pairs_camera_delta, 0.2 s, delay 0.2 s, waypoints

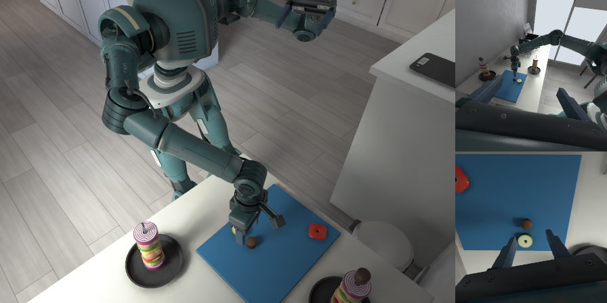R 51 202 857, 1 70 72, -53 61 -59, 59. L 190 -338 901, -53 80 -28, -79 -35 50, 110. Base. Camera 853, 0 -69 -72

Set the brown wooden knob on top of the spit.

R: position x=+15 y=+9 z=+19 rotation rx=+1.0 ry=-1.8 rz=-0.4 grip=-6 | L: position x=+0 y=+0 z=+0 rotation rx=+0.0 ry=+0.0 rz=+0.1 | base forward=+0 left=+0 turn_left=+0.0
